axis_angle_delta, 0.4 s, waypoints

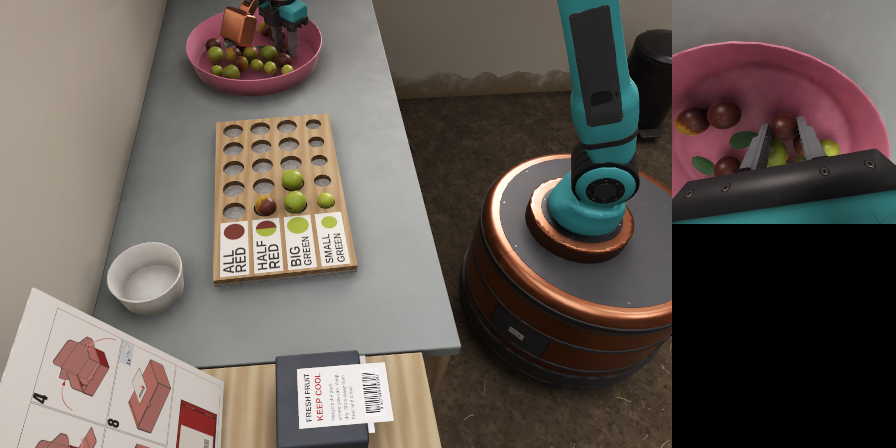R 812 -214 28, -1 0 -100, -74 67 0, 36. Camera 703 902 721, -1 -64 -77, -100 1 0

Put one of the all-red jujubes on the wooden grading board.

position: 0.1 0.1 1.7; rotation: 0.19 -0.98 0.01 0.4; gripper: 3.4
